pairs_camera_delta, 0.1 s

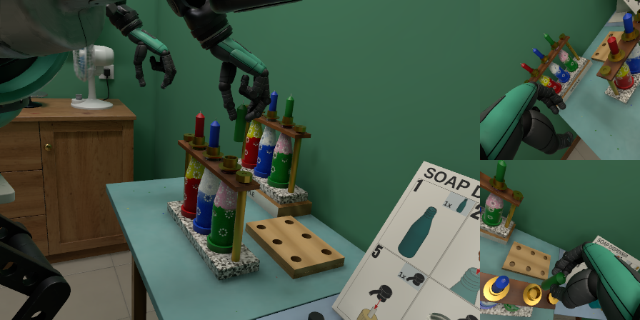R 2 -86 688, -8 95 31, 97 1 22, 12, tips 15 33 124, 24 61 125, 6 60 124, -10 43 56, -22 42 51. L -228 -204 975, -8 94 32, -99 -6 -9, 39, tips 15 -20 125, 24 -74 125, 6 -74 125, -10 -41 66, -22 -39 59. Base. Camera 435, 9 -95 -31

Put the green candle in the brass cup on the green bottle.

R: position x=-5 y=+12 z=+0 rotation rx=-0.4 ry=+0.0 rz=+0.6 grip=-12 thumb thumb_x=+1 thumb_y=+8 thumb_z=-2 index index_x=-1 index_y=-6 index_z=-2 middle middle_x=+0 middle_y=-3 middle_z=-1 ring ring_x=+0 ring_y=+0 ring_z=+0 little little_x=+0 little_y=+0 little_z=+0 | L: position x=+1 y=+0 z=+0 grip=-1 thumb thumb_x=+0 thumb_y=+1 thumb_z=+0 index index_x=+0 index_y=+0 index_z=+0 middle middle_x=+0 middle_y=+0 middle_z=+0 ring ring_x=+0 ring_y=+0 ring_z=+0 little little_x=+0 little_y=+0 little_z=+0 | base forward=+0 left=+0 turn_left=+0.0
